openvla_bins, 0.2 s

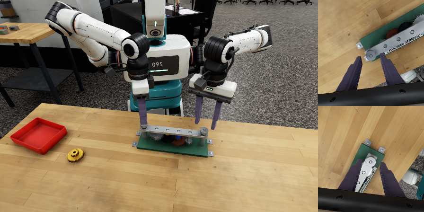R -59 37 668, 2 79 61, -16 -60 78, 46. L 162 57 634, 3 79 61, -86 -29 41, 46. Base. Camera 568, -2 -79 -61

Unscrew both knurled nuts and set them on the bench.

128 140 137 128 128 128 91 129 140 138 128 129 129 92 128 128 128
